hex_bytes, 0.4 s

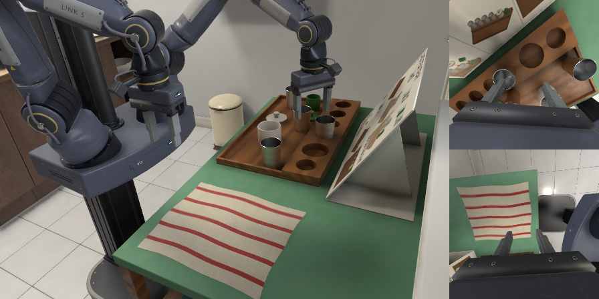R -164 352 660, -1 100 0, -87 -1 50, 49. L 206 443 914, 0 100 0, -94 0 -33, 80. Base. Camera 571, -5 51 86, 99 10 0

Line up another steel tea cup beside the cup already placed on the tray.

8008008008008008008D08E4C3D7D780081587B465800800800
